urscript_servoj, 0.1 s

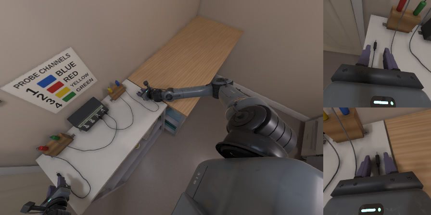R joints 21 55 -51 96 3 -34 -113, 607 -343 22, 84 0 -54, -1 -100 0, 38. L joints 78 66 -123 109 11 -40 -85, 567 342 63, 83 -1 -56, -1 -100 0, 38. Torso joints 569. Base. Camera 196 -50 721, 26 -36 -90, -81 -58 0
servoj([0.3640, 0.9583, -0.8837, 1.6832, 0.0566, -0.5962, -1.9713]) # right
rq_move(152) # right
servoj([1.3652, 1.1553, -2.1452, 1.9023, 0.1954, -0.7019, -1.4826]) # left
rq_move(152) # left
set_torso([0.569])
set_base([0.000, 0.000, 0.0000])

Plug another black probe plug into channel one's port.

servoj([0.3669, 0.9515, -0.8862, 1.6729, 0.0595, -0.5919, -1.9755]) # right
servoj([1.3382, 1.1692, -2.1122, 1.8987, 0.1919, -0.6901, -1.4964]) # left
